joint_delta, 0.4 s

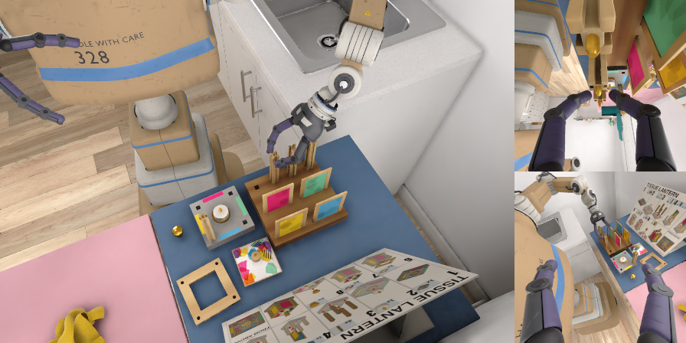R joints 99 47 -43 133 -65 28 -135, 273 -67 429, 8 82 -57, 94 -25 -23, 126, tips 0 -74 146, 0 74 147. L joints 87 81 -94 117 -51 24 -38, 332 292 146, 13 -66 -74, 98 19 0, 25, tips 0 21 146, 0 -21 147. Torso joints 520. Base. Camera 800 174 872, -51 8 -85, 22 98 -4

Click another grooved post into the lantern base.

L500500500501500500501475t500491500i500508500 B500500500
